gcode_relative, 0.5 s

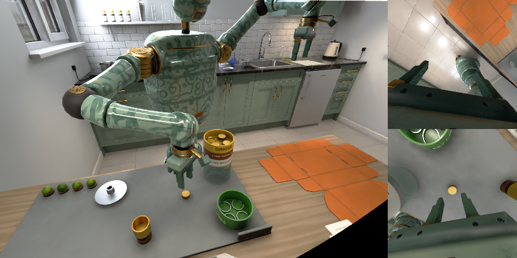R 437 -315 916, 0 0 -100, 35 -94 0, 42. L 424 392 1232, 0 0 -100, 0 -100 0, 110. Base. Camera 781 -557 1366, -66 55 -51, 64 77 -2

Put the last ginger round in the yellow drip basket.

T1 G91 G1 X-0.1 Y0.7 Z-10.2
